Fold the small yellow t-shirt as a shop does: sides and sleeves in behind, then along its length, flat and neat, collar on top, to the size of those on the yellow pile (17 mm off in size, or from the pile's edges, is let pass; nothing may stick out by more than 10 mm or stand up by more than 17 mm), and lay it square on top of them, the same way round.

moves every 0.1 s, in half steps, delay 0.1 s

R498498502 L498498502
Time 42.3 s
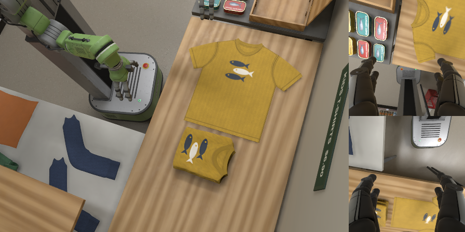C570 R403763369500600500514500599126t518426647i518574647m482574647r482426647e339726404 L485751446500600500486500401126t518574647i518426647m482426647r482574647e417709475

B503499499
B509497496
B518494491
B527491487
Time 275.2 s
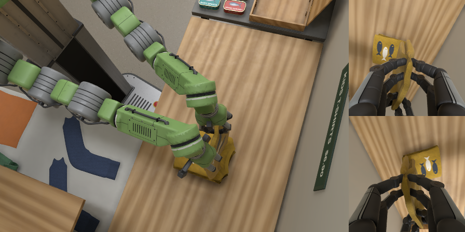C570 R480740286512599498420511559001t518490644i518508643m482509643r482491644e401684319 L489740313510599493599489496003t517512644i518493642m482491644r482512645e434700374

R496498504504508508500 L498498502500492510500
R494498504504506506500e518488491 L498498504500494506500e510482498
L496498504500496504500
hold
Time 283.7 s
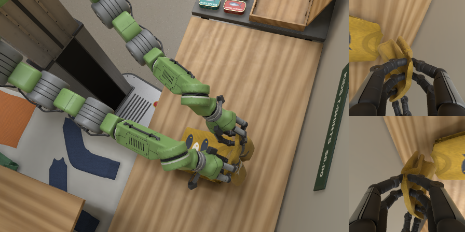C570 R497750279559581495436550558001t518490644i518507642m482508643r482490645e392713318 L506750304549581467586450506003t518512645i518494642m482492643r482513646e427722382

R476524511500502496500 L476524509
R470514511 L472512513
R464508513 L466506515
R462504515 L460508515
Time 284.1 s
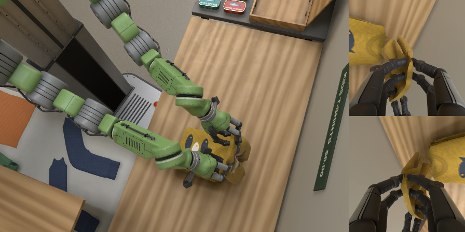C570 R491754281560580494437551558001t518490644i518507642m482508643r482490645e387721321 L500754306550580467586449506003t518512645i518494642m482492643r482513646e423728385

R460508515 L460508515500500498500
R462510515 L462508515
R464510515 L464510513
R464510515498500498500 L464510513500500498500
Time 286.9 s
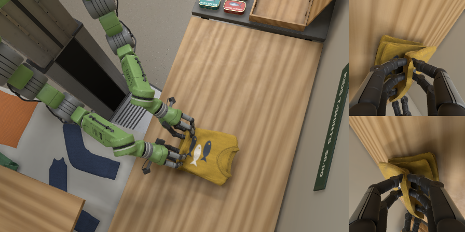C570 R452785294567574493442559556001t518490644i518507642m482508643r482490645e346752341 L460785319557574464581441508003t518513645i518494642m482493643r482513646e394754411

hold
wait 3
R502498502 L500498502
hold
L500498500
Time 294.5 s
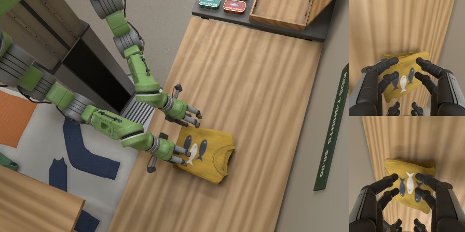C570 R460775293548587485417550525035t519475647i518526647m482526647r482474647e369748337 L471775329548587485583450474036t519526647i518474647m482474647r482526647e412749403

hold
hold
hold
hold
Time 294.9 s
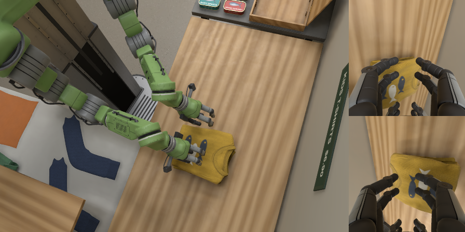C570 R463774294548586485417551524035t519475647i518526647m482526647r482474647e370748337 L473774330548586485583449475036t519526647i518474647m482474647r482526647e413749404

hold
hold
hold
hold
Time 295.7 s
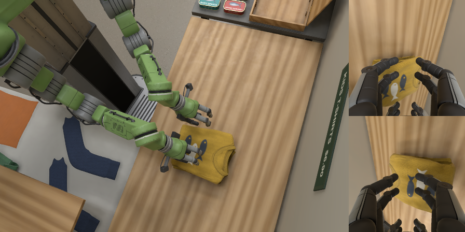C570 R464775293548587485417550525035t519475647i518526647m482526647r482474647e371748336 L474775330548587485583450475036t519526647i518474647m482474647r482526647e414749403

R505500464504504512500 L520500497504504512500
R505498456504504514500i500499500m500499500r500501500 L522500497504504514500i500502500m500502500
R504498450507504516500 L526498497505504516500i500501500m500501500
R504498450507504518500t500501500m500498500 L526498499507502520500t500499500i500502500m500502500r500499500
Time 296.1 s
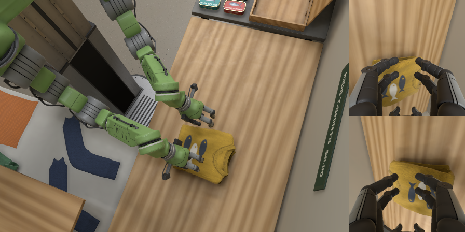C570 R465775285540591487414542528035t519475647i518526647m482525647r482474647e379743330 L479775329540591487586458472034t519525647i518475647m482475647r482525647e419746399

R506496452507504520500m500499500 L528496499507502520500i500500499m500500499
R509498454507502520500 L530498497507502520500i500499500m500499500
R513500458507502522500 L532502497507502522500i500499500m500499500
R517506461507500524500 L534506501509502524500
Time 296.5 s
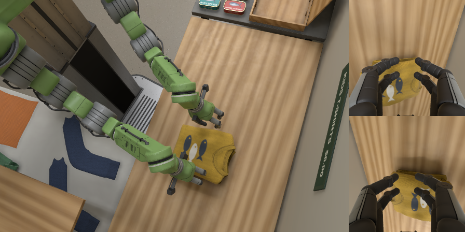C570 R466775274526596492409527532033t519475647i518525647m482524647r482475647e390734320 L485775328525596491591473468033t519524647i518475646m482475646r482525647e429739393

R521518463509500526500 L538518507509500526500
R523530465509500528500 L542532513509500528500
R521538473507500524500 L536540515507500524500
R517542483505500516500 L526544513505500516500
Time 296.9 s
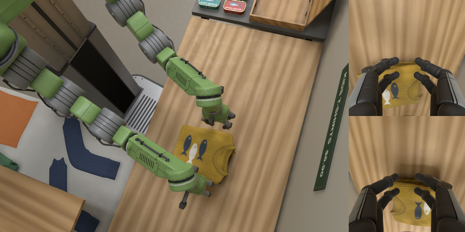C570 R471781266506600499406506533033t519475647i518525647m482524647r482475647e405720310 L493781329506600498594494467033t519524647i518475647m482475647r482524647e440731388

R508542494 L514542508502500508500
R502536502498500500500 L504536504
R498530504 L498530502
R498520504 L496522502
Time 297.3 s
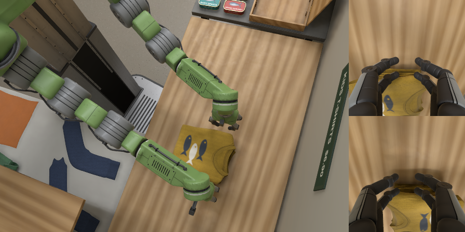C570 R473790264500600500406500533033t519475647i518525647m482524647r482475647e409715307 L496790330500600500594500467033t519524647i518475647m482475647r482524647e443730387

R498512504 L498512500
hold
hold
R496498504
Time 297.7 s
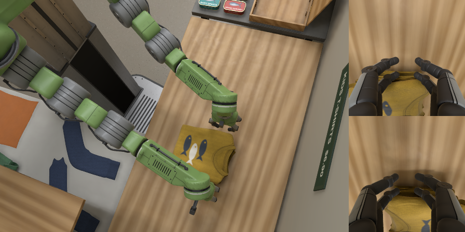C570 R473793264501600500406501533033t519475647i518525647m482524647r482475647e409715307 L496793330500600500594500467033t519524647i518475647m482475647r482524647e443730387

hold
hold
R496496504 L498498504
R496496506 L498498504
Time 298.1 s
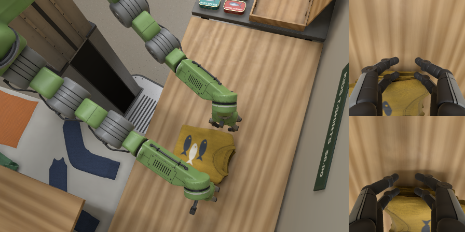C570 R473793264501600500406501533033t519475647i518525647m482524647r482475647e409716307 L496793330500600500594500467033t519524647i518475647m482475647r482524647e443730387

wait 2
L498498504
hold
R496498504 L498498502
R498498506 L498498500
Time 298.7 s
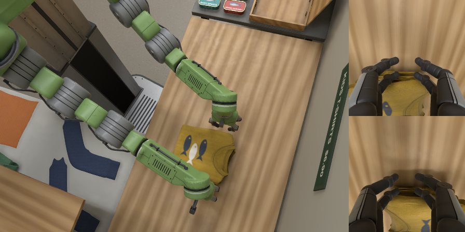C570 R473793265501600500406501533033t519475647i518525647m482524647r482475647e409716308 L496793330500600500594500467033t519524647i518475647m482475647r482524647e443730387

R498498508 L496498496
R500498512 L496500494
R500498514 L496500494
R500498514 L494498492
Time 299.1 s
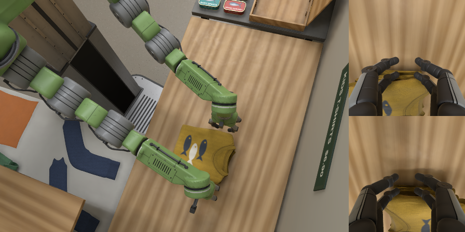C570 R473793266501600500406501533033t519475647i518525647m482524647r482475647e409717309 L495793329500600500594500467033t519524647i518475647m482475647r482524647e443730386

R500498514 L494498492
R500498514 L494498492
R500496514 L496496490
R500496514 L496496490
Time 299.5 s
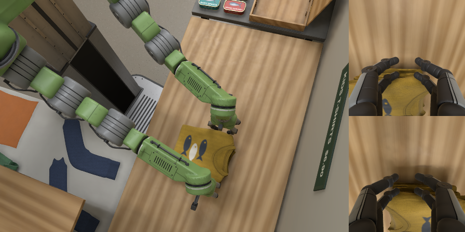C570 R474793269501600500406501533033t519475647i518525647m482524647r482475647e409718310 L494793326500600500594500467033t519524647i518475647m482475647r482524647e443728384

R500496514 L494496492
R501494516 L494496492
R501494516 L494494492
R500494514 L494494492
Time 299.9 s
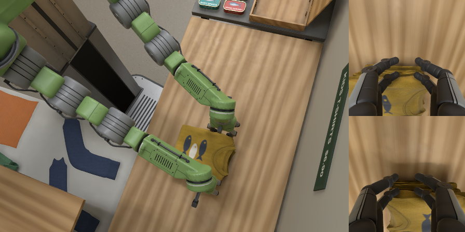C570 R475792271501600500406501533033t519475647i518525647m482524647r482475647e409719312 L494792324500600500594500467033t519524647i518475647m482475647r482524647e443727383

R500494514 L494494492
R500494512 L494494492
R500496510 L496496494
R500496508 L496496498
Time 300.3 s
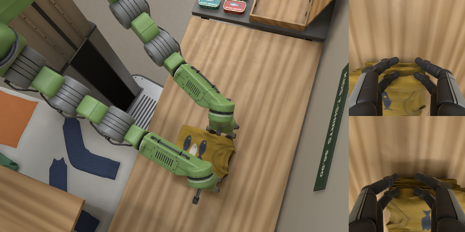C570 R476791273501600500406501533033t519475647i518525647m482524647r482475647e409719313 L493792321500600500594500467033t519524647i518475647m482475647r482524647e443726381

R498496508 L498496500
L498498502
hold
hold
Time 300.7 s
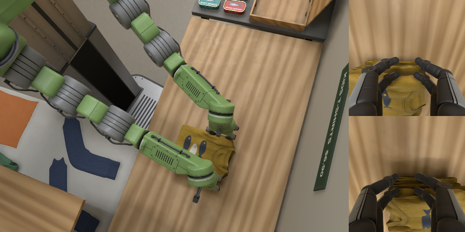C570 R476791274501600500406501533033t519475647i518525647m482524647r482475647e409719313 L493791321500600500594500467033t519524647i518475647m482475647r482524647e443725381

hold
hold
R498498502
hold
R498498502
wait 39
R496498500 L500498506
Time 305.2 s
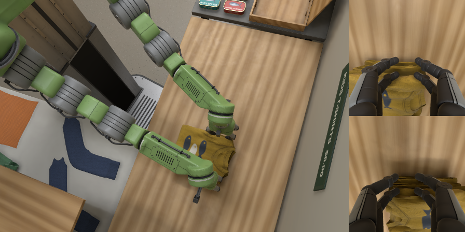C570 R476791273501600500406501533033t519475647i518525647m482524647r482475647e409719313 L493791321500600500594500467033t519524647i518475647m482475647r482524647e443725381

R489498484 L505500522
R485500466 L511500540
R483496461 L513496546
R483484465 L511486540
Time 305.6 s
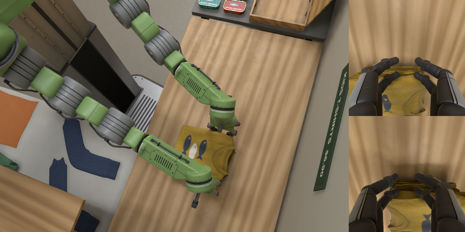C570 R474792267501600500406501533033t519475647i518525647m482524647r482475647e409717309 L495791327500600500594500467033t519524647i518475647m482475647r482524647e443729385

R487468480 L507470526
R494454496 L500456510
R496468502 L498468504
R496488504 L498488502
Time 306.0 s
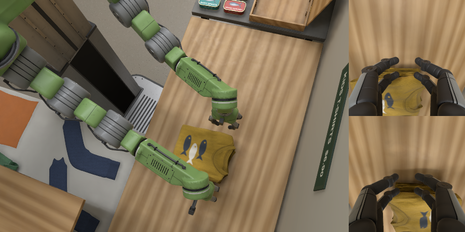C570 R473785264501600500406501533033t519475647i518525647m482524647r482475647e408716308 L496785330500600499594499467033t519524647i518475647m482475647r482524647e443729387

L498498502
hold
hold
hold
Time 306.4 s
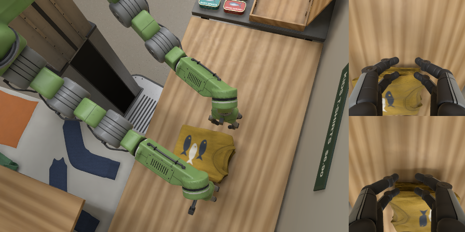C570 R473785264501600500406501533033t519475647i518525647m482524647r482475647e408716308 L496785330500600500594500467033t519524647i518475647m482475647r482524647e443729387

R498500502 L498502502
R498502502 L500506502
R498506504 L502510502
R498510506 L504512502
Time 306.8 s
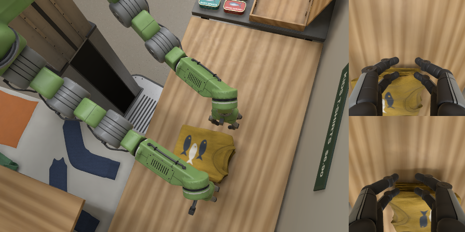C570 R473786264501600500406501533033t519475647i518525647m482524647r482475647e408715308 L496786330500600500594500467033t519524647i518475647m482475647r482524647e443729387

R498512506 L502516500
R498514506 L502516500
R500512506 L500516500
R500510506500500500500 L498514500
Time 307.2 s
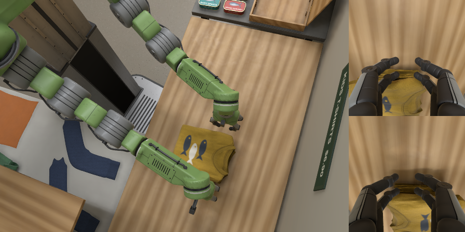C570 R473789265501600500406501533033t519475647i518525647m482524647r482475647e409715308 L497790330500600500594500467033t519524647i518475647m482475647r482524647e444729386

R500510508 L498512498
R500510510 L498512496
R500508514 L496512494
R503508518 L494508490
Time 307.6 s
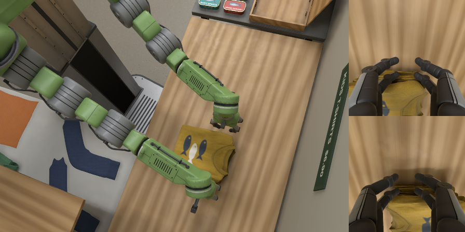C570 R474792266500600500406500533033t519475647i518525647m482524647r482475647e410715308 L497793328500600500594500467033t519524647i518475647m482475647r482524647e444728385

R503504518 L492504488
R501498516 L492500488
R501496516 L494496486
R501496516 L492496486
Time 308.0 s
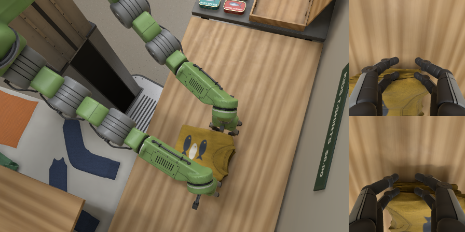C570 R475793269500600500406500533033t519475647i518525647m482524647r482475647e410716310 L496794325500600500594500467033t519524647i518475647m482475647r482524647e444727383

R501496516 L491494484
R501494516 L492496486
R500492514 L492494486
R500494512 L492494488
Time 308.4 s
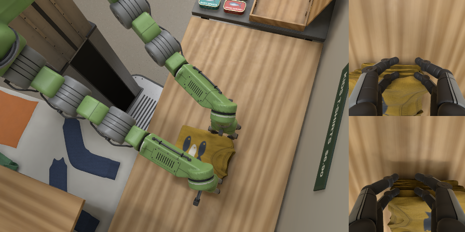C570 R476792272500600500406500533033t519475647i518525647m482524647r482475647e410717312 L494793321500600500594500467033t519524647i518475647m482475647r482525647e444724381

R498496510 L494494492
R498494508 L496496496
R498496506m500501500
hold
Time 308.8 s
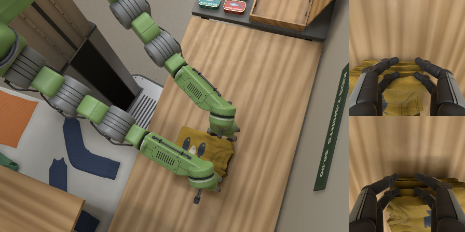C570 R476792273500600500406500533033t519475647i518525647m482525647r482475647e410718312 L494793320500600500594500467033t519524647i518475647m482475647r482524647e444723379

hold
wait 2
R490498486 L505498522
R485498468 L511498540
R483494465 L514494548
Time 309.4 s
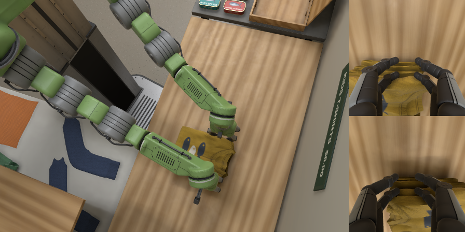C570 R476792270500600500406500533033t519475647i518525647m482525647r482475647e410716310 L495793322500600500594500467033t519524647i518475647m482475647r482524647e444726382

R485488472t500497500i500502500m500502500r500498500 L511486542t500503500i500498500m500498500r500503500
R487472484 L507470528
R494454498r500498500 L498452510i500498500m500498500
R497440516t500496500i500504500m500504500r500496500 L486436494t500504500i500496500m500496500r500504500
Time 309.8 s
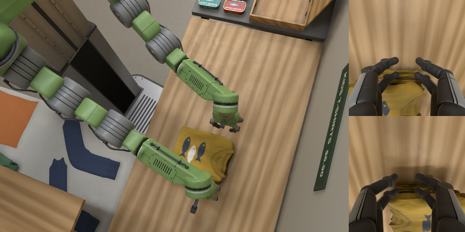C570 R474788265501600500406501533037t519473647i518527647m482527647r482474647e409715308 L497789329500600499594500467037t519527647i518474647m482474647r482527647e444728386

R499434530t500498500i500503500m500503500r500497500 L475430481t500502500i500497500m500497500r500503500
R499434542t500494500i500506500m500506500r500494500 L471432471t500506500i500494500m500494500r500506500
R502440550t500498500i500502500m500502500r500498500e501502522 L471438465t500502500i500497500m500497500r500502500
R502448550t500494500i500507500m500507500r500493500 L473446465t500507500i500493500m500493500r500507500
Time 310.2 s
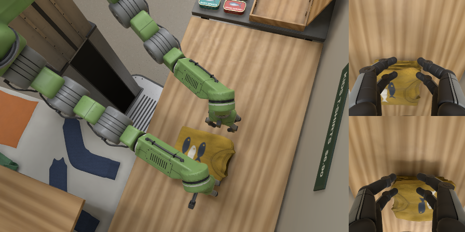C570 R474773273501600499406501533047t519468647i518531647m482531647r482469647e407716313 L492773323500600500594499467047t519532647i518468647m482469647r482532647e442723382

R501456546t500498500i500502500m500502500r500497500 L475456467t500502500i500497500m500497500r500502500
R501466542t500493500i500507500m500507500r500493500 L475466471t500507500i500493500m500493500r500507500
R501474538t500498500i500502500m500502500r500498500 L477474477t500502500i500498500m500497500r500503500
R501482528t500493500i500507500m500507500r500493500 L483482483t500507500i500493500m500493500r500508500
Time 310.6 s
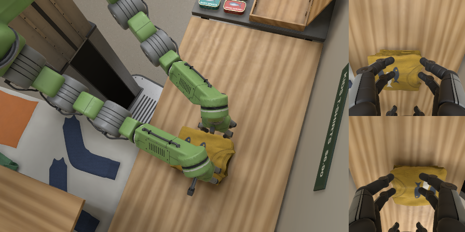C570 R474766280501600499406501533057t519463647i518536647m482536647r482464647e406716318 L487766317500600500594500467057t519537647i518463647m482464647r482536647e441718377

R499490520t500498500i500503500m500503500r500497500 L488488488t500502500i500497500m500498500r500503500
R498494514t500493500i500507500m500508500r500493500 L492494496t500507500i500493500m500493500r500507500
R498496510t500498500i500503500m500503500r500498500 L494496498t500502500i500497500m500497500r500502500
Rt500493500i500507500m500507500r500493500 Lt500507500i500493500m500492500r500507500
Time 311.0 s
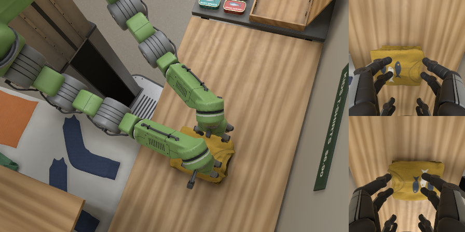C570 R475764284501600500406501533068t519458647i518541647m482542647r482458647e406716319 L485764314500600500594500467068t519543647i518458647m482458647r482542647e441717376

Rt500494500i500507500m500506500r500493500 Lt500506500i500494500r500506500
Lm500495500
hold
hold
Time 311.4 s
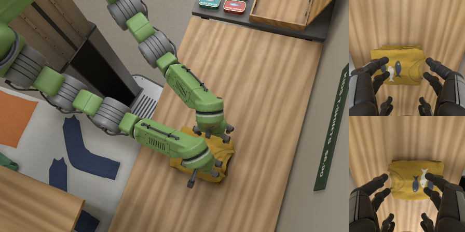C570 R475764284500600500406500533081t519451647i518549647m482548647r482451647e406716319 L485764314500600500594500467081t519549647i518452647m482452647r482548647e441717376

Rt500497500i500503500m500503500r500497500 Lt500502500i500497500m500497500r500503500
Lt500503500
Li500497500
hold
hold
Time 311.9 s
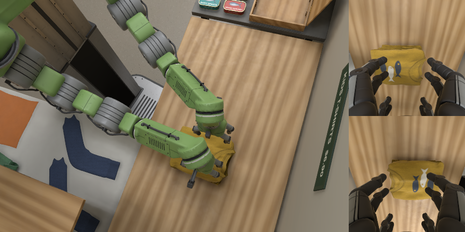C570 R475764284500600500406500533086t519449647i518551647m482551647r482449647e406716319 L485764314500600500594500467087t519552647i518449647m482449647r482551647e441717376

hold
R494502496t500501500i500499500 L500502508t500499500i500501500
R490508488t500502500i500498500m500499500r500502500 L504508514t500497500i500502500m500502500r500498500
R487514480t500505500i500496500m500497500r500504500 L509514520t500494500i500505500m500505500r500495500
R485520474t500510500i500489500m500489500r500512500 L511520524t500498500i500502500m500501500r500498500
R483526471t500502500i500497500m500497500r500503500 L513528526t500498500i500505500m500504500r500495500
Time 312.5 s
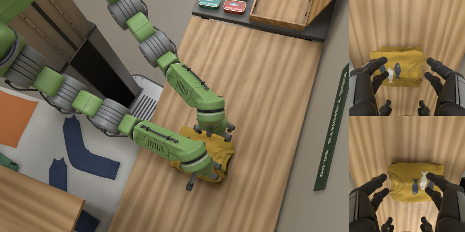C570 R473767281500600500406500533080t519452647i518548647m482549647r482451647e405717317 L486767316500600500594500467080t519548647i518451647m482452647r482548647e441720378

R483530469t500505499i500490499m500490499r500510499 L513532526t500490500i500517499m500516499r500484499
R483534471t500496500i500501500m500500499r500499500 L511534526t500498500i500503500m500504500r500497500
R485536472t500501500i500499500m500499500r500501500 L509536526t500499500i500501500m500501500r500499500
R485538474t500501500i500502500m500502500r500498500 L509540528t500501500i500496500r500504500
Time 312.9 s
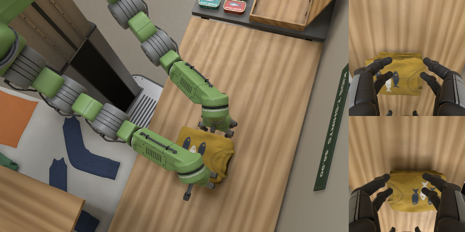C570 R470774273500600500406500533070t519455647i518542647m482542646r482458647e404720314 L489774321500600500594500467067t519543647i518460647m482460647r482540647e441724382

R487538476i500499500m500499500r500501500 L507542528t500498500i500500499m500500499r500500499
R489542478i500496500m500496500r500504500 L507544524t500497500i500506500m500506500r500494500
R491544482t500506499i500490499m500489499r500510499 L505546520i500501500m500501500r500499500
R494540490t500502500i500498500m500498500r500502500 L502542512
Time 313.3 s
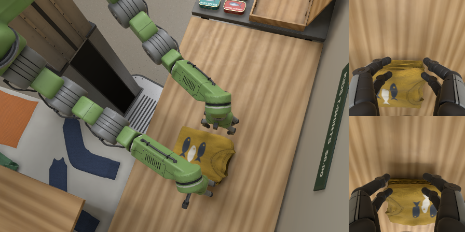C570 R468783268500600500406500533067t519457646i518540647m482540647r482460647e403722311 L491784326500600500594500467065t519542647i518461646m482461646r482539646e441729385

R496536500i500502500m500503500r500497500 L500538506
R498528506 L498530502
R500520508i500503500m500503500r500497500 L498522502
R500508508 L496510502
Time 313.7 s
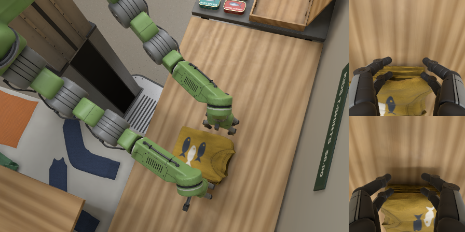C570 R467791267500600500406500533064t519459646i518540646m482540646r482460646e403723311 L492792327500600500594500467065t519541647i518460646m482459647r482541646e441730386

R500502510 L496502502
R502498512 L498498500
R502496514 L498500498
R503496516
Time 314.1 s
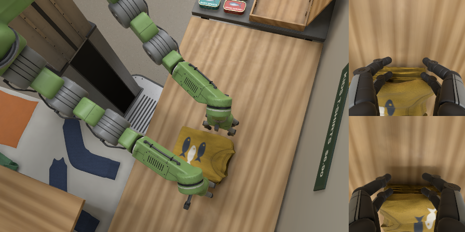C570 R468792269500600500406500533065t519459646i518541646m482541646r482459646e403724312 L491793326500600500594500467065t519541647i518459646m482459647r482541646e441730385

R503498516 L496498500
R503498516
R503498516 L498498500
R503496516
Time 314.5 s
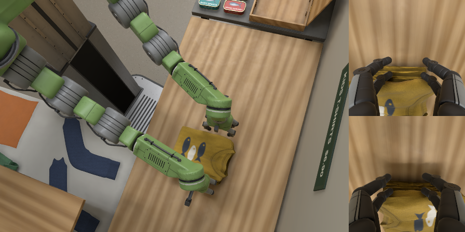C570 R469792272500600500406500533065t519459646i518541646m482541646r482459646e403725314 L491793326500600500594500467065t519541647i518459646m482459647r482541646e441730385

R503496516
R503496516
R502496514
R500496512
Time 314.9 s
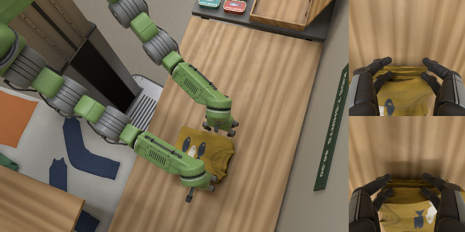C570 R470791275500600500406500533065t519459646i518541646m482541646r482459646e403725315 L491793326500600500594500467065t519541647i518459646m482459647r482541646e441730385

R500496508
hold
hold
hold
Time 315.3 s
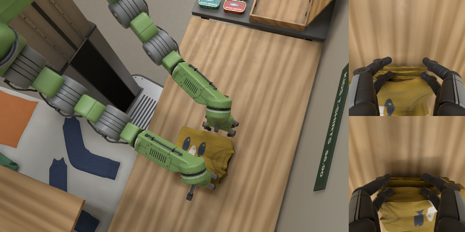C570 R470791276500600500406500533065t519459646i518541646m482541646r482459646e403725316 L491793326500600500594500467065t519541647i518459646m482459647r482541646e441730385

hold
R492498486 L498496506
R485498470 L500494508
R485494464 L502490510
R487488470t500499500i500502500m500502500r500498500 L500482512t500501500i500498500m500498500r500502500
